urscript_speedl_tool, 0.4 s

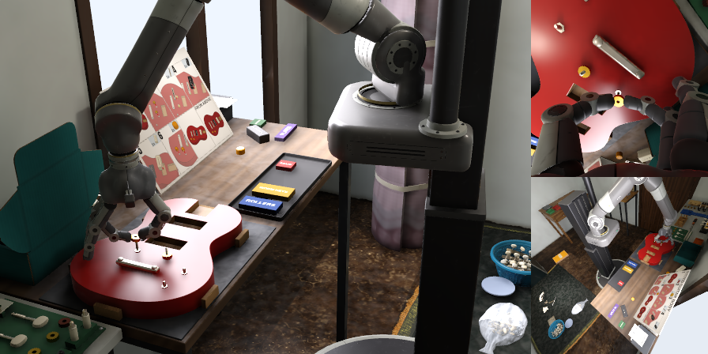R -297 772 1273, 0 100 0, -98 0 -18, 13, tips 0 -20 158, 30 96 176, 0 16 160, -30 95 176. Base. Camera 855, -1 45 89, 100 3 0

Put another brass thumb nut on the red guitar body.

speedl(in_tool([-0.001, 0.000, 0.027, -0.03, 0.00, 0.00]), a=5)
rq_move(255)
set_thumb([0.000, 0.000, 0.000])
set_index([0.000, 0.000, 0.000])
set_middle([0.000, 0.000, 0.000])
set_ring([0.000, 0.000, 0.000])
set_base([0.000, 0.000, 0.000])
